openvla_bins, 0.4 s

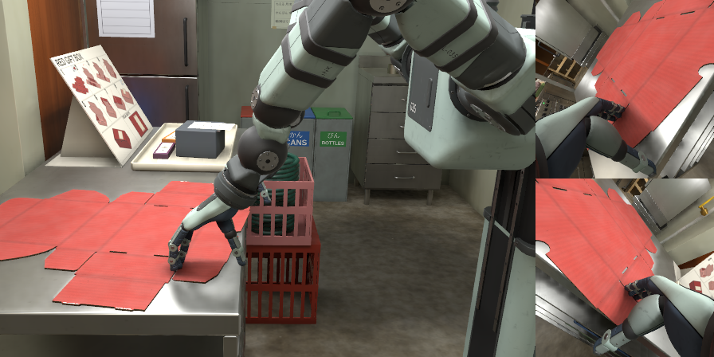R -50 42 1073, 6 95 31, -99 1 15, 81, tips 13 -11 103, 18 89 104, 3 89 106, -11 90 102. L -89 125 817, 7 95 30, 99 -2 -16, 81, tips 13 11 103, 18 -89 104, 3 -88 106, -11 -90 102. Base. Camera 1244, 2 -95 -31

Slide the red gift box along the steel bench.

121 101 125 128 128 128 255 128 128 128 128 128 128 129 132 127 128 128 128 120 104 116 128 128 128 255 128 128 128 128 128 128 128 124 127 128 128 128 128 128 128
